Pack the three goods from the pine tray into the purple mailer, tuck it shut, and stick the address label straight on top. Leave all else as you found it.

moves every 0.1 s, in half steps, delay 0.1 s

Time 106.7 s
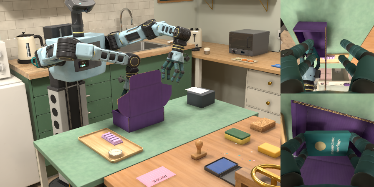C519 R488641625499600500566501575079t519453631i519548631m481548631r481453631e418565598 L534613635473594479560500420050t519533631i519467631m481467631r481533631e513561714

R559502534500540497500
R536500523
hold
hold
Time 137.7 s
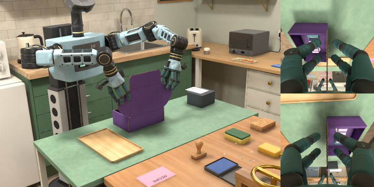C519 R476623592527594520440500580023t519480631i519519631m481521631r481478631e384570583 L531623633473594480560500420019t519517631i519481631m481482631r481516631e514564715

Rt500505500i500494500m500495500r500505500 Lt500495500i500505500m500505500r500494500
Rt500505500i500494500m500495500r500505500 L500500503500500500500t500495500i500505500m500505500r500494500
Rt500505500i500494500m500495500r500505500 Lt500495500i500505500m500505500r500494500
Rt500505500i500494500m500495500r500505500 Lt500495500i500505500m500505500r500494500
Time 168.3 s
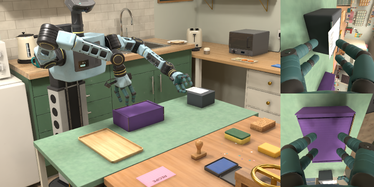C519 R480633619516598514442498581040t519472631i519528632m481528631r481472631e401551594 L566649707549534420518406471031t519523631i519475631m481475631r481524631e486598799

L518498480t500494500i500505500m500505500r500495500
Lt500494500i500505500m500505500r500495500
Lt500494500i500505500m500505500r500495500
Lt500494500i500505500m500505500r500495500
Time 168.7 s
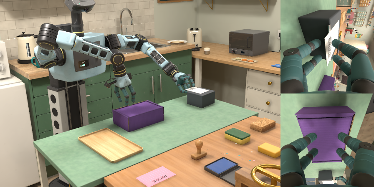C519 R479633619516598514442498581040t519472631i519528632m481528631r481472631e401551594 L569649704550535421518406471018t519515631i519481631m481481631r481519631e493593795

Lt500494500i500505500m500505500r500495500
Lt500494500i500505500m500505500r500495500
Lt500494500i500505500m500505500r500495500
Lt500499499i500505500m500505500r500495500
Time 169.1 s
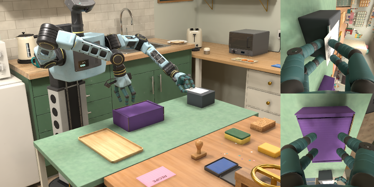C519 R479633619516598514442498581040t519472631i519528632m481528631r481472631e401551594 L569649704550534421518406471006t519509632i519487631m481487631r481513631e494593795

Lt500500499i500505500m500505500r500495500
Li500505500m500505500r500495500
Li500505500m500505500r500495500
Lt500498499i500502499m500502499r500497499
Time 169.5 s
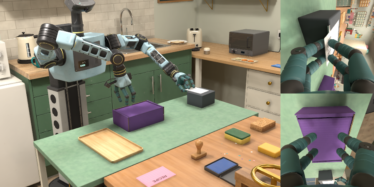C519 R479633619516598514442498581040t519472631i519528632m481528631r481472631e401551594 L569649704550534421518406471000t519509631i519492631m481492631r481508632e494593795

Lt500494497i500507496m500507496r500491495
L497498500t500490495i500513493m500513493r500485492
L496488501t500489495i500514492m500515492r500484491
L496468501t500491496i500513493
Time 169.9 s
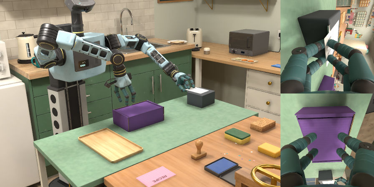C519 R479633619516598514442498581040t519472631i519528632m481528631r481472631e401551594 L569649704550534421518406471000t519507630i519494630m481494630r481507631e494593795

L496450501
L495436503504500502500m500513493
R496498501500500500500 L495430503508500504500
L491428494509504506500
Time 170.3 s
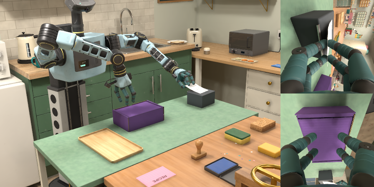C519 R479633619516598514442498581040t519472631i519528632m481528631r481472631e401551594 L569642704550536421519407470000t519506630i519495630m481495630r481507630e492590796

L484428477510512507500e509428491
L470436462509520506500e512436486
L453452448509532506500e516456484
L439468435507542503500
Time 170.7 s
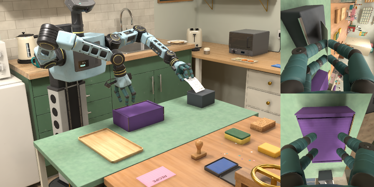C519 R479633619515598514442498581040t519472631i519528632m481528631r481472631e401551594 L566631701544542420520409464000t519506630i519495630m481495630r481507630e493579796

L429480425506550501500
L424486422504554502500
L423488420504556502500
L423490420502556503500
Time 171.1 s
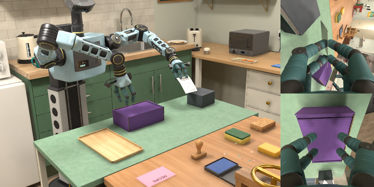C519 R479633619516598514442498581040t519472631i519528632m481528631r481472631e401551594 L555628690522545413511411457000t519506630i519495630m481495630r481507630e496577793

L423490420502554503500
L423490420504554502500
L423490420504554502500
L423492420504554502500
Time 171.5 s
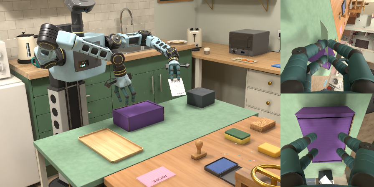C519 R479633619516598514442498581040t519472631i519528632m481528631r481472631e401551594 L543627677495546412499411454000t519506630i519495630m481495630r481507630e502585789

L422494418504554502500
L423496417504554502500
L423498417504554502500
L422500415504552502500
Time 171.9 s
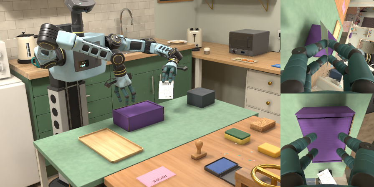C519 R479633619516598514442498581040t519472631i519528632m481528631r481472631e401551594 L530626664469548418486412454000t519506630i519495630m481495630r481507630e509597778

L421502417504552502500
L421502417504552502500
L421502417504554502500
L421502417503554500500
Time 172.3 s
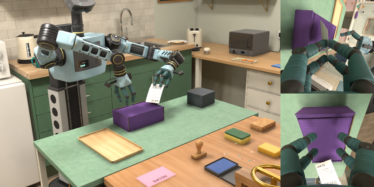C519 R479633619516598514442498581040t519472631i519528632m481528631r481472631e401551594 L518627651446549432475413458000t519506630i519495630m481495630r481507630e515606761

L419502415503554500500
L421502417503552500500
L426502420503548500500
L435502433503542500500
